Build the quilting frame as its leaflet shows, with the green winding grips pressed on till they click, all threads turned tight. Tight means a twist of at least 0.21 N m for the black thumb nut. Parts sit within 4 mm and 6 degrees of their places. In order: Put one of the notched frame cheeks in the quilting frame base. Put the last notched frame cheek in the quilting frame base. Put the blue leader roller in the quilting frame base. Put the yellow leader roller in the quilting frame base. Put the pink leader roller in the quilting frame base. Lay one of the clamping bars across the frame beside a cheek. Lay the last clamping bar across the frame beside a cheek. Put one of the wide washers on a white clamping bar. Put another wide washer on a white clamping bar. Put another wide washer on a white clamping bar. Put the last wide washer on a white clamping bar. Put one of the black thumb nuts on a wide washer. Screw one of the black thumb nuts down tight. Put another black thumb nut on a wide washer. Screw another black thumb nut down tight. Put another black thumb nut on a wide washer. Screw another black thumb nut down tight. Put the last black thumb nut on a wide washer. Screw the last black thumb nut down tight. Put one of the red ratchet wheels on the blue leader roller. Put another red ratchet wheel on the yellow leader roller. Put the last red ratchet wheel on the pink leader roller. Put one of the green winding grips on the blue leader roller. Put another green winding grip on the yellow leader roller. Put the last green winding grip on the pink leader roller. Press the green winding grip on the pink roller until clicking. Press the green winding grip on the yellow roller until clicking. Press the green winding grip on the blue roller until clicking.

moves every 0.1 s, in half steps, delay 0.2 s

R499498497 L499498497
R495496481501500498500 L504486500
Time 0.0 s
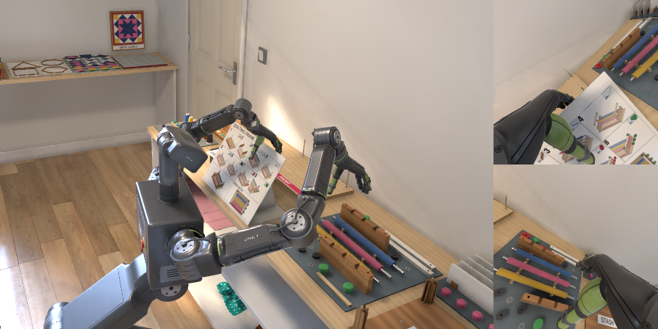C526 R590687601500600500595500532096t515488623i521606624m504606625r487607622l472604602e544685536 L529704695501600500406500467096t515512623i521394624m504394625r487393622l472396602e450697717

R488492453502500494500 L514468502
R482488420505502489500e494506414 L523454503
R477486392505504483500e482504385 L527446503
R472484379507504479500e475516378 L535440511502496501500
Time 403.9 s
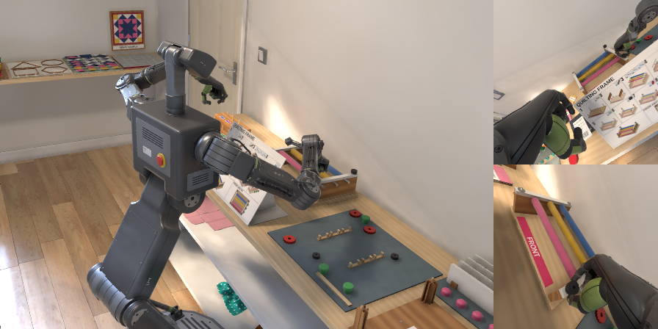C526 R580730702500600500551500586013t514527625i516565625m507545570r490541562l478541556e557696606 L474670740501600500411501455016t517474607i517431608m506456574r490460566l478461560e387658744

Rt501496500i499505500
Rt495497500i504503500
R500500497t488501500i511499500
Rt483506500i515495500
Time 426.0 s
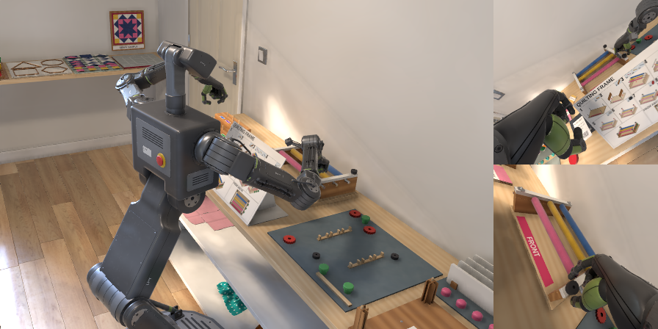C526 R581730702500600500552500586010t500529625i531563625m507545570r490541562l478541556e557696606 L474670740501600500411501455016t517474607i517431608m506456574r490460566l478461560e386658744

Rt506508499i494492498
Rt506505500i495495499
Rt507504500i496496499
Rt508503499i495497498
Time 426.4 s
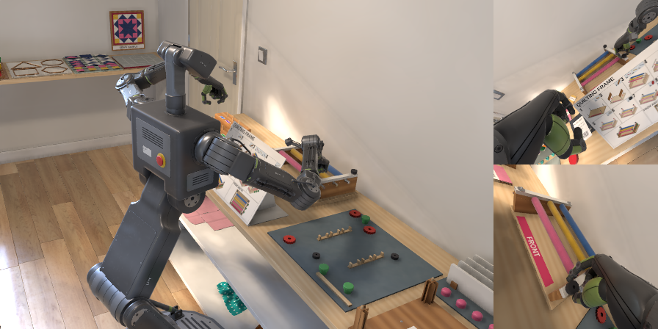C526 R580730702500600500552500586003t501534625i529559625m507545570r490541562l478541556e557696606 L474670740501600500411501455016t517474607i517431608m506456574r490460566l478461560e387658744

Rt510503499i494497498
Rt511503499i493497498
Rt512505499i493496499
Rt511506498i493495498
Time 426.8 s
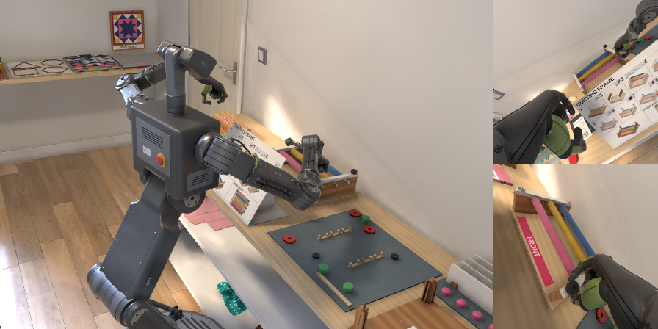C526 R580731702500600500551500586009t506530625i523563625m507545570r490541562l478541556e557697606 L474670741501600500411501455016t517474607i517431608m506456574r490460566l478461560e387658744

Rt510507498
Rt508508498i497493498
Rt505500500i498502500
Rt504497500i499505500
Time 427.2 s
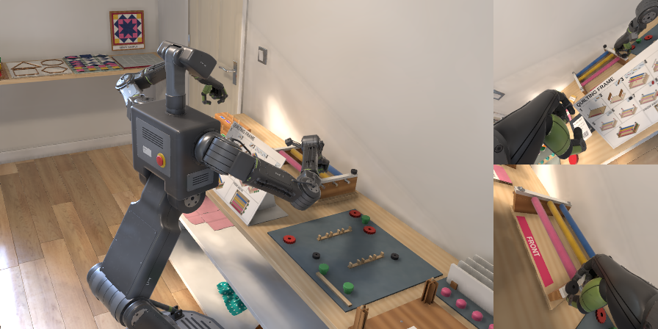C526 R581731702500600500552500586013t514527625i516565625m507545570r490541562l478541556e557697606 L474670740501600500411501455016t517474607i517431608m506456574r490460566l478461560e387658744

Rt501497500
Rt494498500i505502500
Rt486502500i512498500
R500500497t483506500i516494500
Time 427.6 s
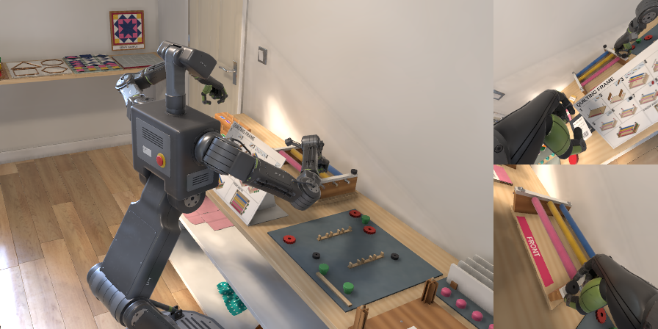C526 R580730702500600500552500586018t516524625i516569625m507545570r490541562l478541556e557696606 L474670740501600500411501455016t517474607i517431608m506456574r490460566l478461560e386658744

Rt488508500i512492500
Rt496509499i505492499
Rt503509499i498492499
Rt506509499i495492498
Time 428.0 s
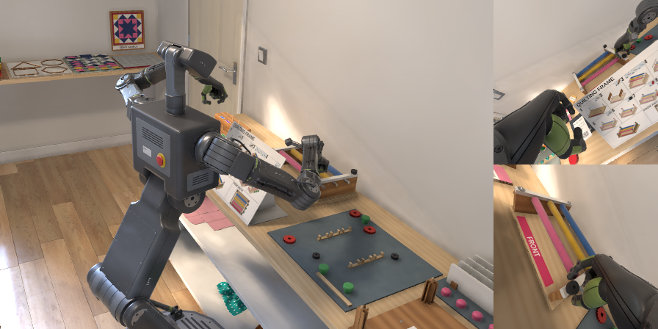C526 R580731702500600500552500586009t499530625i531563625m507545570r490541562l478541556e557697606 L474670741501600500411501455016t517474607i517431608m506456574r490460566l478461560e386658744

Rt507505500
Rt507504500i495495499
Rt508504499i495496498
Rt509503499i494497498
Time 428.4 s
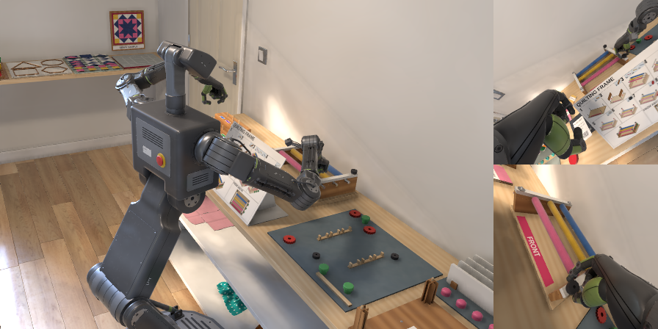C526 R580731702500600500552500586004t501533625i529560625m507545570r490541562l478541556e557697606 L474670740501600500411501455016t517474607i517431608m506456574r490460566l478461560e386658744

Rt510504499i493496498
Rt511504499i493496498
Rt511506498i493495498
Rt510507498i494494498
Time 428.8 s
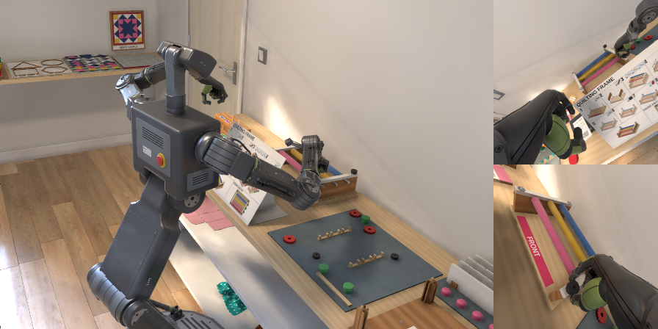C526 R580731702500600500551500586010t508529625i522563625m507545570r490541562l478541556e557697606 L474670741501600500411501455016t517474607i517431608m506456574r490460566l478461560e387658744

Rt508508498
Rt505500500i498501500
Rt503497500i499504500
Rt502496500i499505500
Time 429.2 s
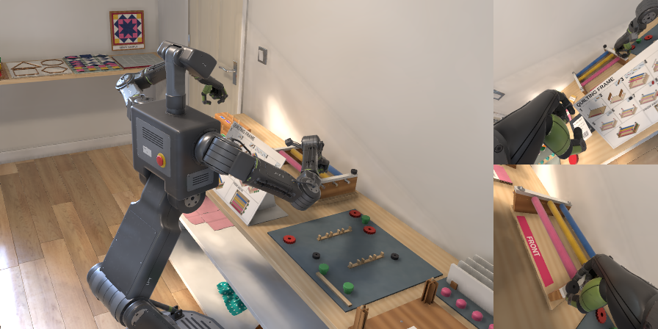C526 R581731702500600500552500586012t516527625i515565625m507545570r490541562l478541556e557697606 L474670740501600500411501455016t517474607i517431608m506456574r490460566l478461560e386658744

Rt497497500i502503500
Rt489500500i509500500
Rt484505500i515495500
Rt485508500i515493500
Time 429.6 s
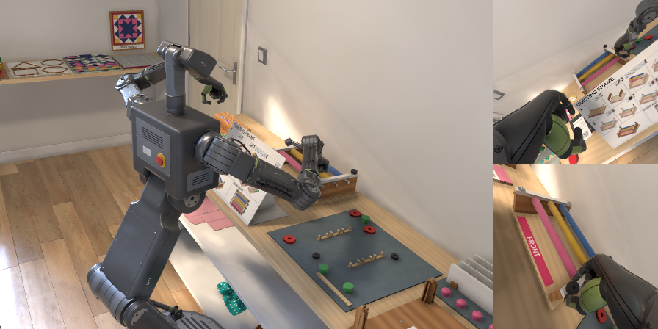C526 R580731702500600500552500586018t513524625i518569625m507545570r490541562l478541556e557697606 L474670740501600500411501455016t517474607i517431608m506456574r490460566l478461560e386658744

Rt492508499i508492499
Rt500509499i500492499
Rt505509499i495491498
Rt507505500i495494499
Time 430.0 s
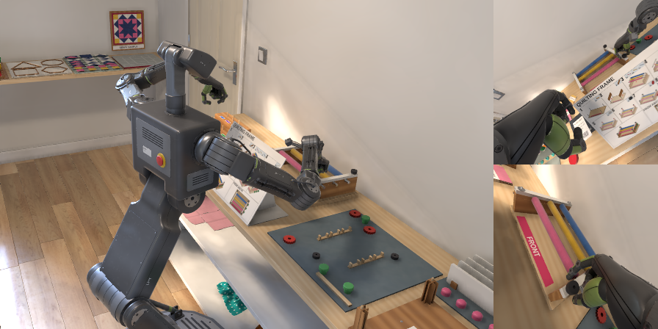C526 R580731702500600500552500586005t500533624i531560625m507545570r490541562l478541556e557697606 L474670740501600500411501455016t517474607i517431608m506456574r490460566l478461560e386658744

Ri496496499
Rt507503500i496497499
Rt508503499i495497498
Rt510503499i494497498
